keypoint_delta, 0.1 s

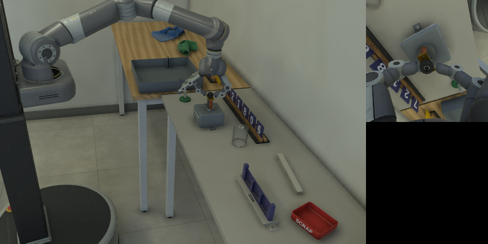R 143 700 1404, 0 100 0, -97 0 26, 31, tips 0 -28 157, 30 125 157, 0 26 160, -30 124 157. Base. Camera 829, 2 51 86, 100 -4 0

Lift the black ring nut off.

R500500500492500502509500497t500505501i500500500m500495500r500500500
